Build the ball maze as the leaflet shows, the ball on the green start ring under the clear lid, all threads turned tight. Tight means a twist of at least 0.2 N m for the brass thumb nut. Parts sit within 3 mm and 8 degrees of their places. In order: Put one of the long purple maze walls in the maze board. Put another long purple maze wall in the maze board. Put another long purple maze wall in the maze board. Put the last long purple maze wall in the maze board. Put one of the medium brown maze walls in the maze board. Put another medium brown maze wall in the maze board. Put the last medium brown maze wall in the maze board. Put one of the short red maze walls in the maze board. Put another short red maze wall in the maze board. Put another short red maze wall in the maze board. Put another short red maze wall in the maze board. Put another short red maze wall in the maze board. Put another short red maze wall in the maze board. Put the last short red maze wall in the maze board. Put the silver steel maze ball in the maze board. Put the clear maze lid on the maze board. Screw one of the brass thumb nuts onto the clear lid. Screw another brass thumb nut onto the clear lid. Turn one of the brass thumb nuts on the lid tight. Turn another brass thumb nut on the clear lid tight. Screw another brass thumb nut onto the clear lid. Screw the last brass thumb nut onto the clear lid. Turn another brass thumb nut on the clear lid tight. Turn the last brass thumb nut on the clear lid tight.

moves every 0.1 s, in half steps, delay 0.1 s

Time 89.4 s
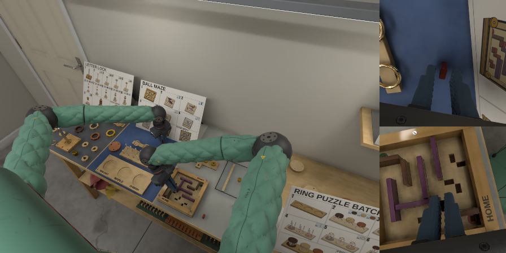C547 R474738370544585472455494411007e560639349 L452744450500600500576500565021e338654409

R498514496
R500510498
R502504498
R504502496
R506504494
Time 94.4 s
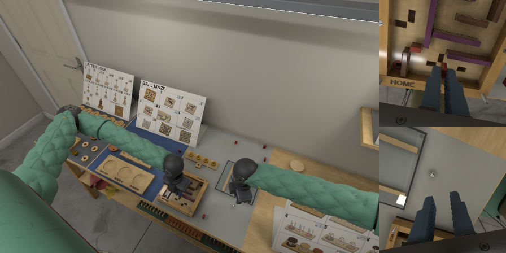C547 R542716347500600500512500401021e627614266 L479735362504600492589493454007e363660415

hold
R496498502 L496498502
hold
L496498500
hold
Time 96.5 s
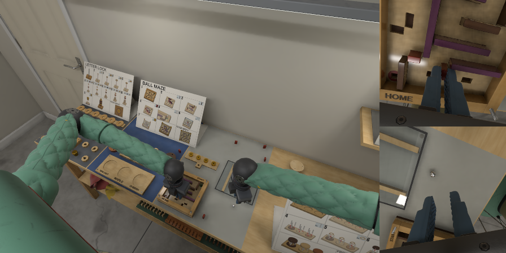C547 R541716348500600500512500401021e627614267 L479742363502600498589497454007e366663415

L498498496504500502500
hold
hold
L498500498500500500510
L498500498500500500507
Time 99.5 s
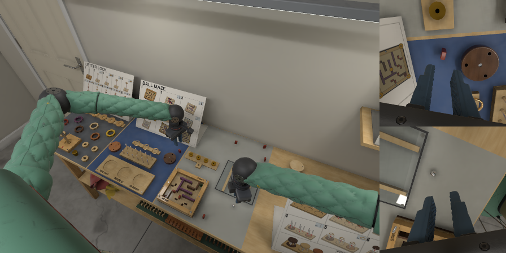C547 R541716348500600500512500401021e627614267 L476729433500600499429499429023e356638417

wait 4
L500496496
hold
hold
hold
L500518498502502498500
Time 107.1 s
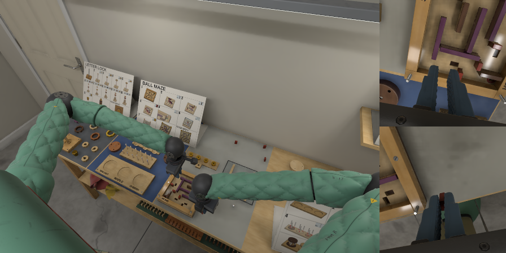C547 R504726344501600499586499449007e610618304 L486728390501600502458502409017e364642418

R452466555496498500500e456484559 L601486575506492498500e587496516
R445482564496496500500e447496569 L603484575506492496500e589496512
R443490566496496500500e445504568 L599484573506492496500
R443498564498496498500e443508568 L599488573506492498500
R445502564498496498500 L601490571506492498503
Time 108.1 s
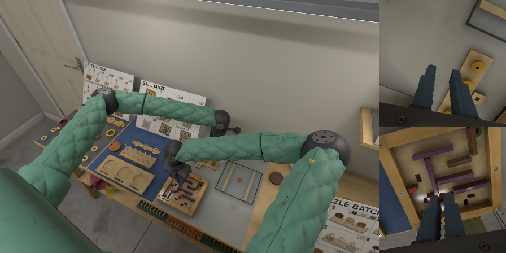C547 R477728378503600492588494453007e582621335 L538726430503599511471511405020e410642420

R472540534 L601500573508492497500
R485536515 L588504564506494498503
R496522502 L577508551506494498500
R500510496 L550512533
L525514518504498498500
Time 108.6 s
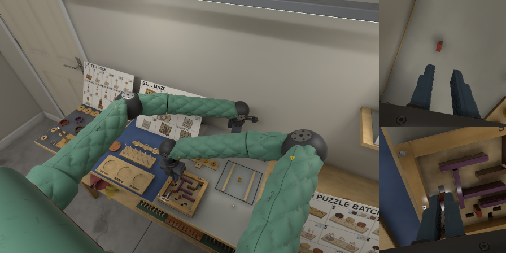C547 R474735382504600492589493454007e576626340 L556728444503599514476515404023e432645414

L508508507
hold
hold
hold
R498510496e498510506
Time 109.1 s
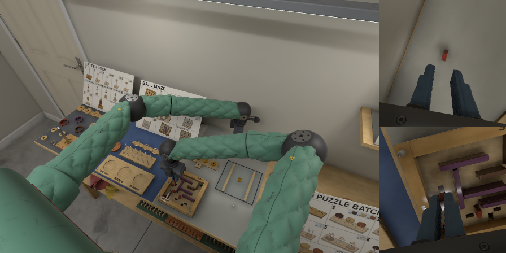C547 R474735382504600492589493454007e576626340 L558729445504599515477516404023e433646414

R498520496 L500502498
R498522496 L500520500500498500500
R498518494 L500540502500496500500e529530486
R500514494 L506552500
R500510498 L512552501
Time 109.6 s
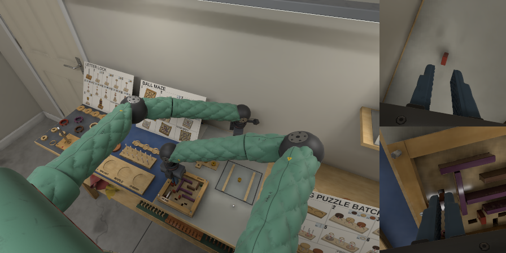C547 R474740381504600492589493454007e575629341 L558736446504599515478516404023e435649413

R500506500 L510546499
R500500502 L504530500
R500500504 L500514500
R498502504 L498506500
R498502500502500500500
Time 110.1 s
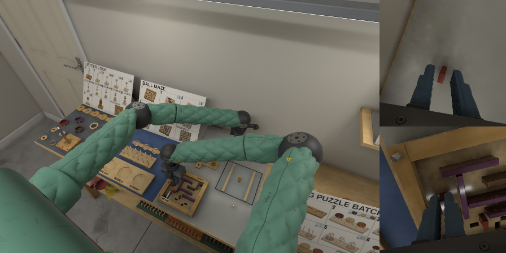C547 R474742382504600492589493454007e574630341 L559745446504599515478516404023e438654411

R498500498506500500500
R500502496512500505500
R500504494514500507500
R500502494510500505500
R498500496504500502500
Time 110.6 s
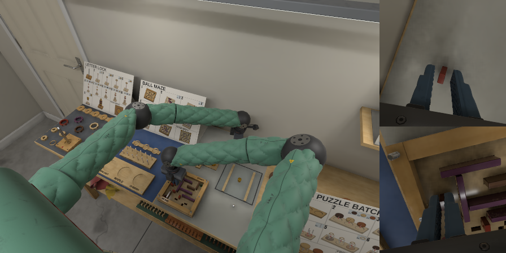C547 R474743381501600500589500454007e577630339 L559745446504599515478516404023e438654411

hold
hold
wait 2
L498494498
hold
L498496498
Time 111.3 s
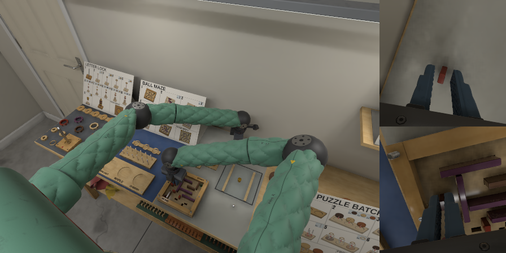C547 R474743381501600500589500454007e577630339 L559745446504599515478516404023e438654411

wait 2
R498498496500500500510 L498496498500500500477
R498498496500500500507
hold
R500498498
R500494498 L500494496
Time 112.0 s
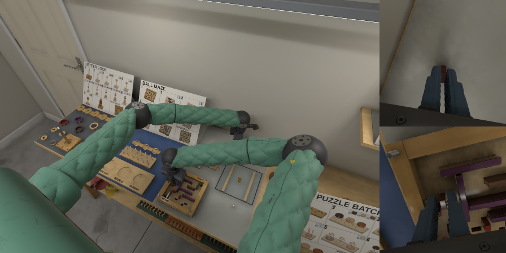C547 R474743381501600500589500454014e577630339 L559744446504599515478516404007e437654411

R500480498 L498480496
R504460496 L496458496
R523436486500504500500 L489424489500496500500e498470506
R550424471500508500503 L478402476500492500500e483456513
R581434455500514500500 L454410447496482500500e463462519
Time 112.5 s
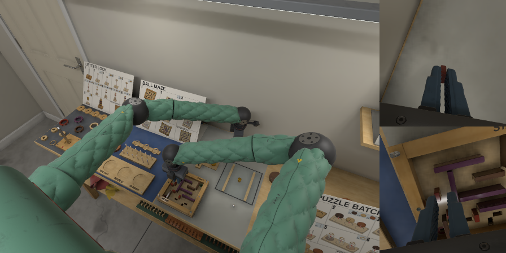C547 R481730378500600500587500451017e583622334 L556729443504599516482516403008e433646414

R606456445500516500500 L433440419494472500500e444480520
R616470440500518500500 L420470404492464499500e433494519
R618472440500518500500e594482392 L415486400490458499500e435506516
R619474438498518500500e588482386 L411496396490456499500e433514511
R618472440498518500504e582480381 L411494396490456499500e435514510
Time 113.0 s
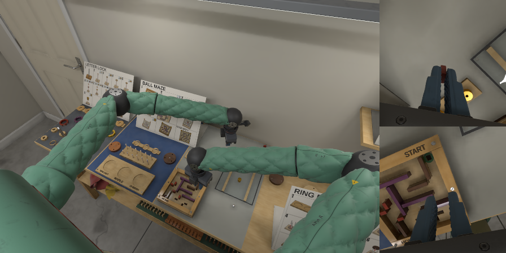C547 R508723364500600501579500439017e607614307 L538722421501599511513511401007e413642419

R614476440498518500500e575490377 L413498396490458499500e439522506
R616474440500520498500e569490370 L411498396492458497500e438524504
R606476445500518498500e556492380 L413500396492458497500e438526502
R591480452498514500500e543496397 L413504396492458495500e436528502
R564484468498510500500 L413508398492456495500e438530498
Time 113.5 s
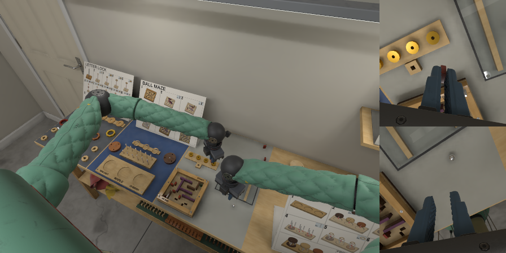C547 R537717350499600500568501427021e624611274 L516722395501600505548504412007e394645421

R537488481498506498500 L413510400492458495500e438532496
L411512398492458495500e440532494
R502498498 L413512400494458494500e440534492
R498498500500500500500 L415512400494458494500e445540488
L417516400496458494500e447540488
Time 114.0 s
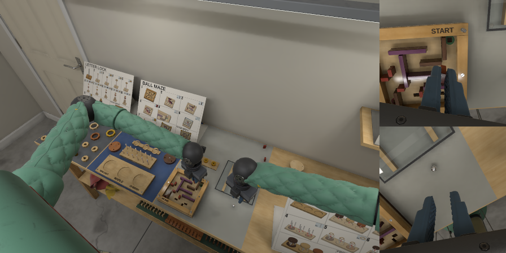C547 R542716348500600500566500425021e626610268 L494726369506600502577497436007e377653419

L430528413496466496500
L443538430498472496500
L465540460498484498500
L483532483
L496518496498498500500
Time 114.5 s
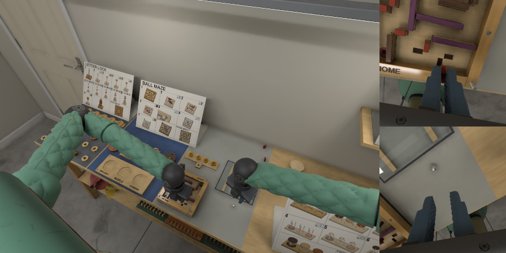C547 R542716347500600500566500425021e626610268 L482735355508600501588493453007e370663416

L500504500
hold
hold
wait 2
R496498500 L498500500
R494498500
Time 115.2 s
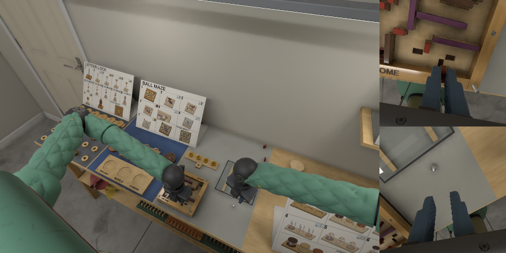C547 R542716347500600500566500425021e626610268 L482735355508600501588493454007e370663416

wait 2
R498496498
hold
L496504498502500500500
L496514498
L498520498
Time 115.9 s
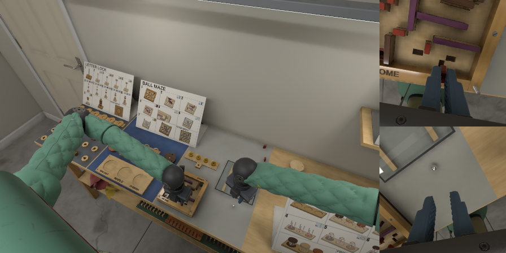C547 R542716347500600500566500425021e626610268 L482737355508600502588494454007e370664415

L500522498
L500518498
L498514500
L496508500
L494502498e500498500
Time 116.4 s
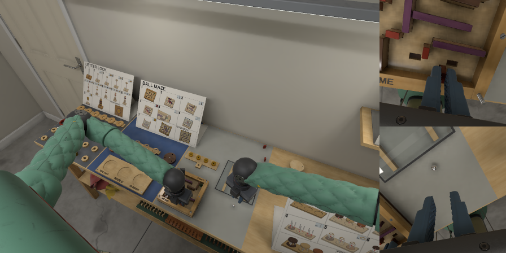C547 R542716347500600500566500425021e626610268 L482741355508600502588493454007e370667415

L494502496e502496502
L494500496
L494500498
L494500498500500502500
L496502498499500508500
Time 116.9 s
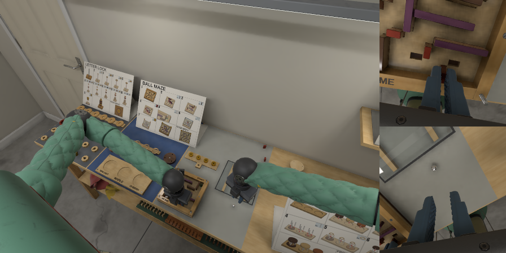C547 R542716347500600500566500425021e626610268 L482742355508600502589494454007e370666415

L500506498497500516500
L500506500497500516500
hold
L498500498
hold
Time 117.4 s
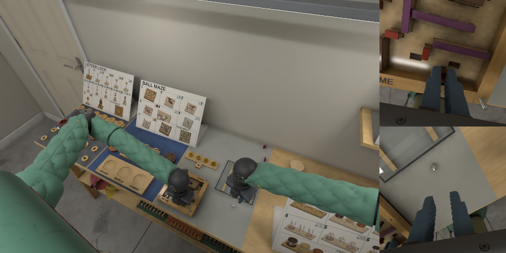C547 R542716347500600500566500425021e626611268 L482742355500600501589501454007e375666416

hold
L498500500498500500510
L498500500498500500507
hold
hold
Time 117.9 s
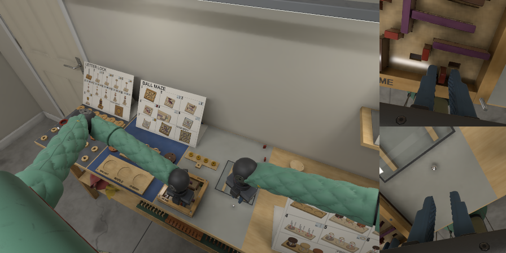C547 R542716347500600500566500425021e626611268 L482743355500600500589500454014e375666416

R504498506500498500500 L498488498
R513500519500494500500 L498470498
R531504544500488500500 L487448507500504500500
R553508572500482500500 L470430526500510500500e462450505
R568510591500476500500 L447430548500516500503e424434503
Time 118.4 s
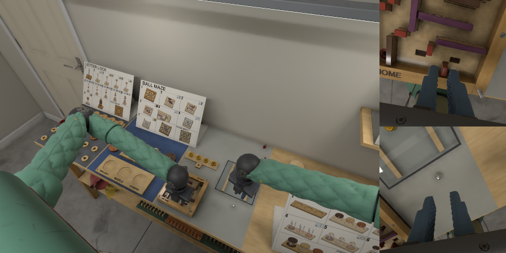C547 R548717356499600499572500431021e625611270 L480733357500600500587500451014e371660417

R573512599502472498500 L425448569500522500500e394436491
R573512603502472498500 L412464580500528500500e375446479
R575512603500472498500 L408470586500530500500e372452469
R579512604500472500500 L406472588500530500500e372454461
R581512604502472500500 L408474588500530500500e379456456
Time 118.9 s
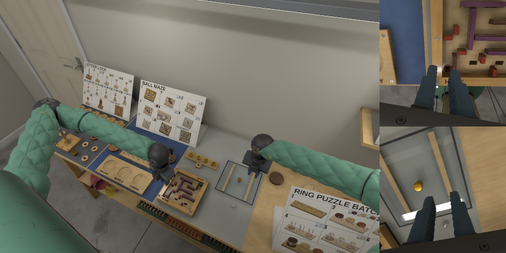C547 R571721386499600499588500453021e622614280 L456723380501600500571500430017e339645411

R581514604502470498500 L408474588500530500504
R579514602502472498500e469532572 L410474584500530502500
R576516597502474498500e467536572 L412474582502530502505
R568516587502476498500e465538572 L423476573502526500500
R552518564500480498500e468538562 L440480556500520500500
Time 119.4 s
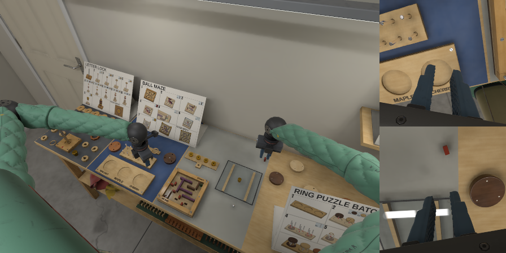C547 R589726411500600499597500475021e616621294 L434717401501600500551500414022e312637396

R533520538500488500500e475534546 L459484537500514502500
R517514515 L481490517502508502500
R508506503 L494494506
R500500498502500498500
L500498496500500500500
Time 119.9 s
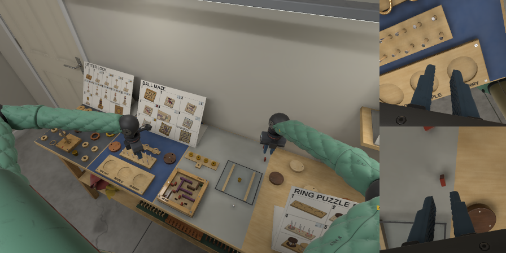C547 R592729415500600500598500479021e614624299 L430716405500600500547500412022e307636392

hold
R500508498
R502530498 L502496498
R502550502500498500500 L502496498
R503558508
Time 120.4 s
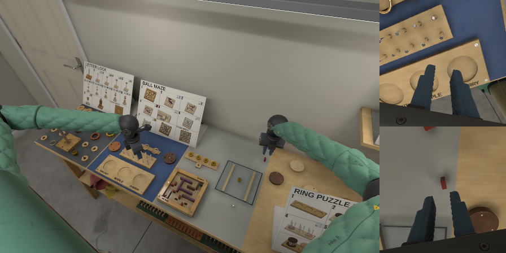C547 R592734415500600500598500479021e613627300 L430716405500600500547500412022e307636392

R501552508
R502536502
R500522496
R500510496
R500504496502500500479
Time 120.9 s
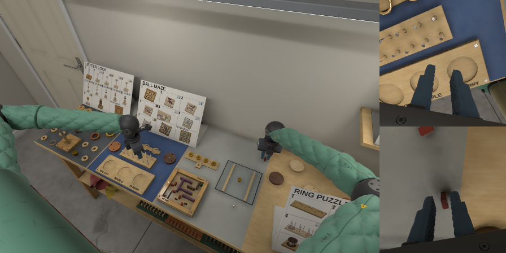C547 R593744416500600500598500479021e611633303 L430716405500600500547500412022e307636392

hold
R502498498
hold
hold
hold
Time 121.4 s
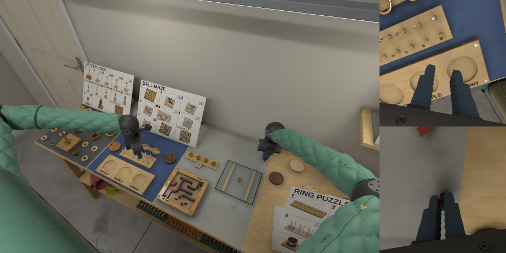C547 R593744417500600500598500479007e611633303 L430716405500600500547500412022e307636392

R500488496
R500470496
R497442492e498476506
R491410487500498500500
R466402476500490500500
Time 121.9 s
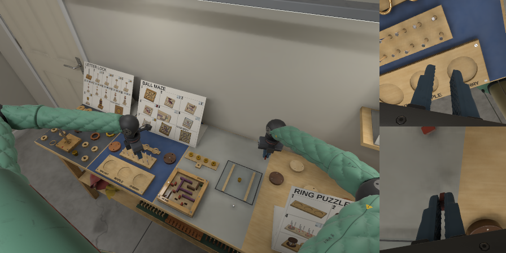C547 R592734416501600501598500480007e613626300 L430716405500600500547500412022e307635392

R429428459498478500500
R399456449496468500500
R387478446496464498500e491480511
R381492446498464498500e487484519
R380494444498462498500
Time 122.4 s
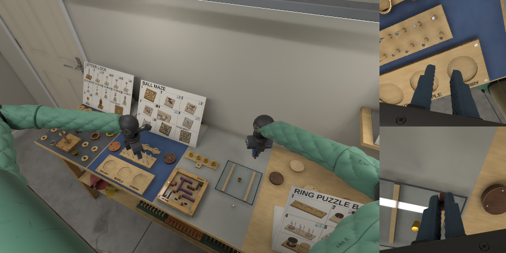C547 R564723402503600500600497509007e614617297 L430716405500600500547500412022e307636392

R382494444498462500500
R382494444498462500500
R380496442498462500500e475494538
R380498444498462498500
R381500446498464498500
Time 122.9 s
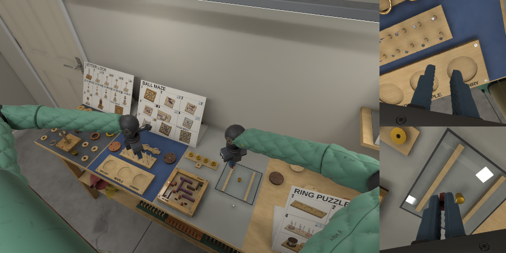C547 R537722390504600499592496539007e610614303 L430716405500600500547500412022e307635393

R380504444498462498500
R384504444500462498500e460506555
R384506444500464498500e454504561
R385506446500464500500e450506563
R382508444500462500500e437510570
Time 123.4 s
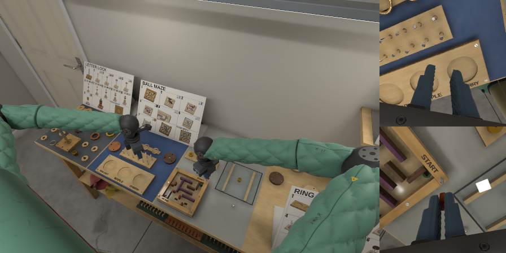C547 R503724375507600501572495570007e599613317 L430716405500600500547500412022e307635393

R382508444500462498500
R382512444500462498500
R391518450500466498500
R407532458500472498500
R438536470500480500500
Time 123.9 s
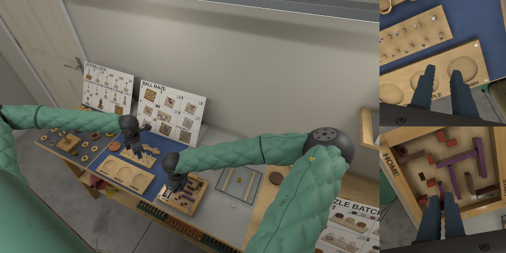C547 R476730363508600503548493587007e582617335 L430716405500600500547500412022e307636393

R469536482
R495524492
hold
hold
R498498498
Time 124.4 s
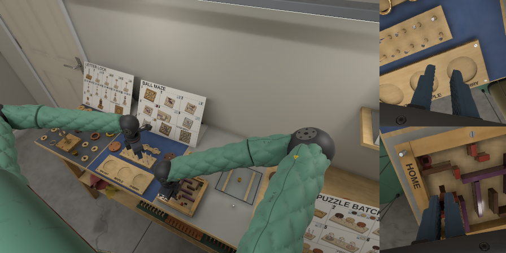C547 R474735362508600503546493588007e579621338 L430716405500600500547500412022e307636393

hold
R500498498
hold
R506498496
hold
